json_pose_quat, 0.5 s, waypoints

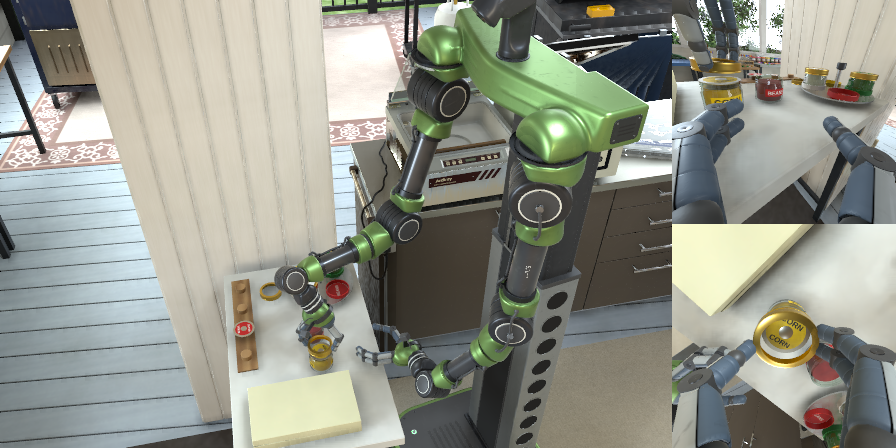R 477 -88 951, 0 0 -100, 74 -67 0, 63, tips 0 -39 145, 12 42 146, -12 41 147. L 331 -92 898, 68 -73 -1, -73 -68 -1, 88, tips 0 53 146, 12 -52 147, -12 -52 147. Base. Camera 764 1059 2336, -23 -74 -63, -94 33 -5
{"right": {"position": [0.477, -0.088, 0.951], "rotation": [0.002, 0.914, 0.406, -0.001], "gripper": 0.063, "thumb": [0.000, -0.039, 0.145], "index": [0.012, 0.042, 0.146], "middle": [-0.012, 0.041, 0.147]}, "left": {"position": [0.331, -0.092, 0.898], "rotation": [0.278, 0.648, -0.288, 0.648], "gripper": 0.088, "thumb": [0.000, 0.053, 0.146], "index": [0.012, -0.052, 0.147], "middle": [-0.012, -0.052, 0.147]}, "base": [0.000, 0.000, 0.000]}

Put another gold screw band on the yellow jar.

{"right": {"position": [0.477, -0.088, 0.924], "rotation": [0.002, 0.907, 0.421, -0.001], "gripper": 0.049, "thumb": [0.000, -0.008, 0.136], "index": [0.012, 0.016, 0.141], "middle": [-0.012, 0.015, 0.142]}}
